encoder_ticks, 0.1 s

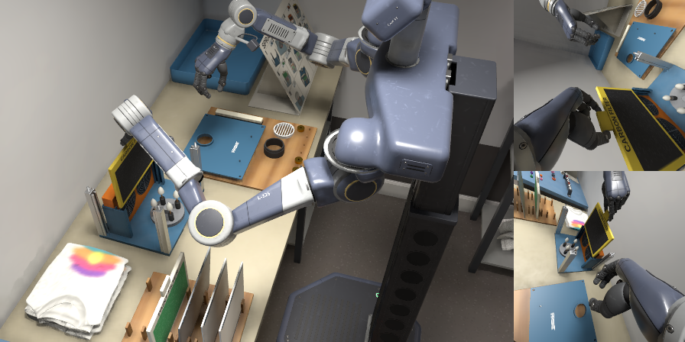R joints 46 64 -55 91 71 -87 -17, 533 -184 1083, 0 0 -100, 66 75 0, 27, tips 15 25 125, 24 67 125, 6 68 125, -10 40 66, -22 39 60. L joints 26 75 -59 65 83 -67 -75, 665 83 1109, 55 -2 -84, 4 100 0, 25, tips 15 -19 124, 15 -73 125, 6 -45 63, -10 -43 56, -22 -41 51. Torso joints 648. Base. Camera 54 992 2055, 20 -67 -72, -96 -28 0
2569,2772,1426,3084,2861,1064,1850,27,15,25,125,24,67,125,6,68,125,-10,40,66,-22,39,60,2344,2900,1381,2785,2988,1287,1195,25,15,-19,124,15,-73,125,6,-45,63,-10,-43,56,-22,-41,51,648,0,0,2048

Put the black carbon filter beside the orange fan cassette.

2569,2772,1426,3084,2861,1064,1850,27,15,25,125,24,67,125,6,68,125,-10,40,66,-21,39,60,2338,2901,1383,2772,2989,1290,1187,9,16,-34,122,17,-58,122,6,-45,62,-10,-43,55,-21,-41,52,648,0,0,2048
